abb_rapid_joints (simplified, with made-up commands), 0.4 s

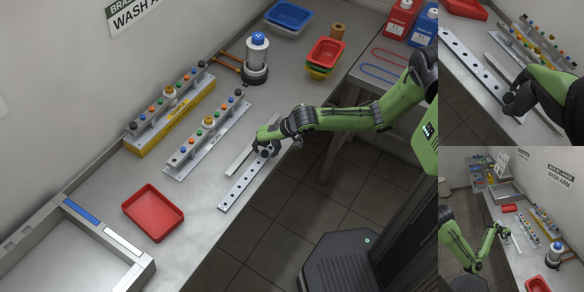R joints -6 20 117 -79 34, 441 -284 30, 0 0 -100, 90 -44 0, 25, tips 15 19 124, 15 75 125, 6 44 74, -10 40 66. Torso joints 776. Base. Camera 736 567 1183, -10 -61 -79, -99 14 1
MoveAbsJ [-6.0,19.9,116.8,-78.6,34.0], v10, fine, tool0;
g_MoveTo 24.8;
Set_thumb [14.7,19.2,124.3];
Set_index [15.3,74.5,125.4];
Set_middle [6.1,43.5,74.3];
Set_ring [-9.8,40.5,66.2];
Set_torso [776.1];
Set_base [0.0,0.0,0.0];

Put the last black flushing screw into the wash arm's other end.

MoveAbsJ [-6.1,19.7,116.7,-78.4,33.9], v10, fine, tool0;
g_MoveTo 20.4;
Set_thumb [14.7,24.3,124.3];
Set_index [15.3,69.5,125.4];
Set_middle [6.1,43.9,73.8];
Set_ring [-9.8,40.5,66.3];
Set_base [-0.2,0.0,0.0];
